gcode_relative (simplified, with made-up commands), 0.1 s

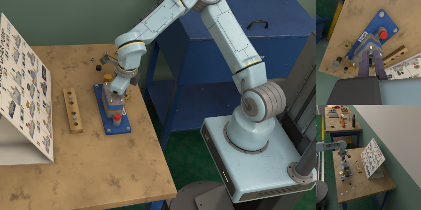R 483 -174 118, 0 0 -100, 61 79 0, 12. Camera 821 788 1071, -32 -65 -69, -94 28 17

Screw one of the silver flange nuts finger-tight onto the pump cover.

G91 G1 X-0.2 Y-0.3 Z-0.5 A0.0 B0.0 C0.0 S0.0
